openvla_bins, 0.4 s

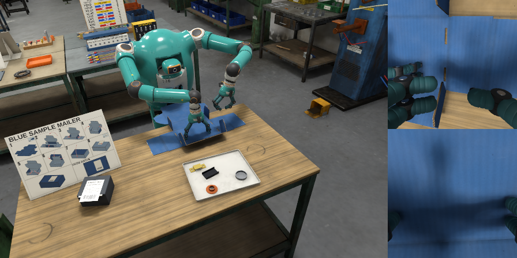R 20 27 1479, 8 80 59, 91 -29 28, 119, tips 0 -69 145, 12 66 147, -12 68 146. L 160 -111 1482, -17 81 56, 91 -9 41, 29, tips 0 24 129, 12 -22 130, -12 -23 131. Base. Camera 1739, -7 -80 -59

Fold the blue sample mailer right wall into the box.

128 128 128 128 128 128 239 128 128 128 128 129 128 128 128 128 148 119 133 131 130 124 59 128 128 128 128 128 128 128 128 128 128 128 128
